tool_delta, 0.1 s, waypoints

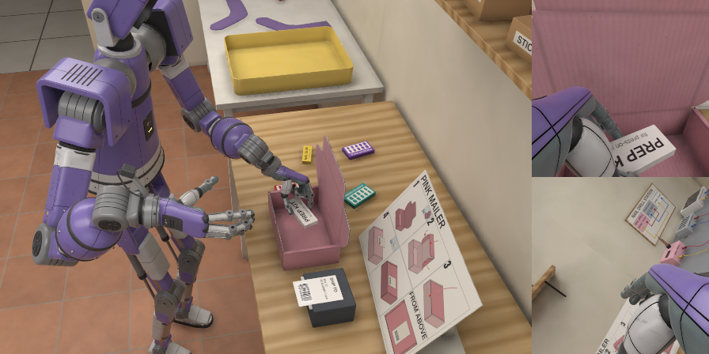R -80 711 715, 78 10 62, 61 7 -79, 96, tips 15 -12 123, 21 106 124, 4 106 125, -13 107 122. L 86 1097 1059, 17 83 -53, -95 0 -30, 27, tips 15 -16 124, 15 -72 125, 6 -45 63, -10 -43 56. Base. Camera 1985, -1 68 74, 100 1 0

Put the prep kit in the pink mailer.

R500500500500500500500 L495501520500501499485t501486498i501513497m500501501r500501501 B500500500
